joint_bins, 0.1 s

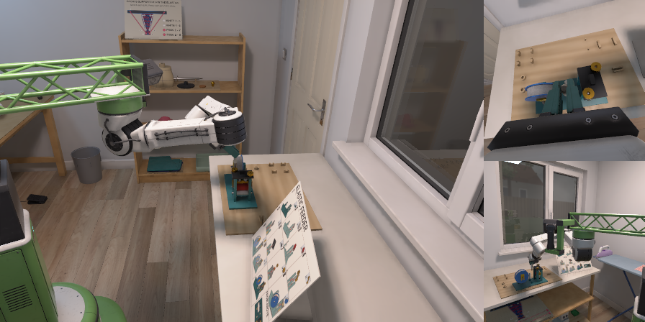R joints 49 101 -91 132 -125 97 108, 771 1 1008, 64 -30 -71, -43 -90 0, 14. Torso joints 379. Base. Camera 109 -1098 1659, 47 74 -47, 85 -52 3

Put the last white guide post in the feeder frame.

126 122 119 128 118 128 132 21 128 128 128 128
